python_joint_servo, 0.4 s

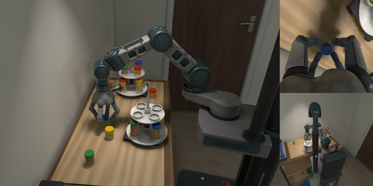R joints 17 -44 39 84 0 57 -68, 622 156 63, 0 0 -100, -8 100 0, 52, tips 0 -36 157, 35 0 157, 0 35 157, -35 0 157. Torso joints 580. Base. Camera 200 1084 806, 22 -83 -51, -96 -26 2
arm.servo_j([0.298, -0.769, 0.685, 1.466, 0.002, 0.992, -1.185])
arm.gripper.move(0.052)
arm.move_thumb(0.000, -0.036, 0.157)
arm.move_index(0.035, 0.000, 0.157)
arm.move_middle(0.000, 0.035, 0.157)
arm.move_ring(-0.035, 0.000, 0.157)
torso.move(0.580)
base.move(0.000, 0.000, 0.000)

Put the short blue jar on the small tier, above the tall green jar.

arm.servo_j([0.300, -0.770, 0.687, 1.470, 0.000, 0.984, -1.185])
arm.move_thumb(0.000, -0.034, 0.157)
arm.move_index(0.034, 0.000, 0.157)
arm.move_middle(0.000, 0.034, 0.157)
arm.move_ring(-0.034, 0.000, 0.157)
base.move(0.000, 0.000, 0.001)
